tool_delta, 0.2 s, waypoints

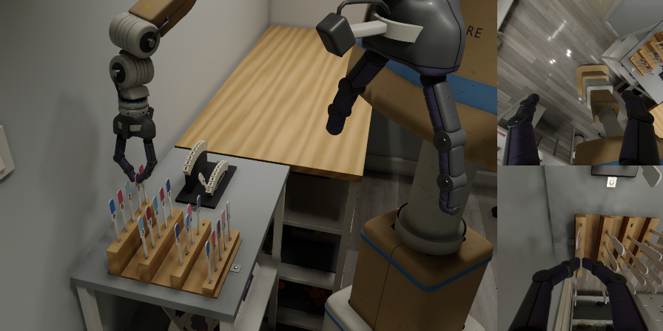R -236 603 878, -4 99 -15, 96 0 -26, 0, tips 0 -6 145, 0 8 146. L 131 233 379, 0 100 0, -50 0 87, 126, tips 0 75 146, 0 -74 147. Base. Camera 770, 1 54 84, 100 -2 0

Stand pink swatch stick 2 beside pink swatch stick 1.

R499500498t500514492i500479489 L500500500500500500500 B500500500
